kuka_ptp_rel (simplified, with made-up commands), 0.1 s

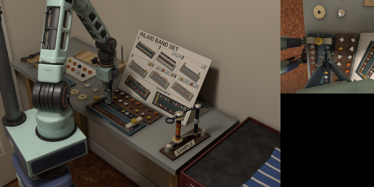R joints -48 28 -18 125 18 29 76, 358 208 46, 0 1 -100, 86 50 1, 1. Torso joints 396. Base. Camera -340 -1125 1093, 45 69 -56, 84 -54 0

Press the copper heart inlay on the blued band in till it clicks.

PTP_REL {A1 -0.37, A2 -0.67, A3 -0.35, A4 -0.21, A5 -0.71, A6 0.85, A7 -0.02}
GRIP(14.4)
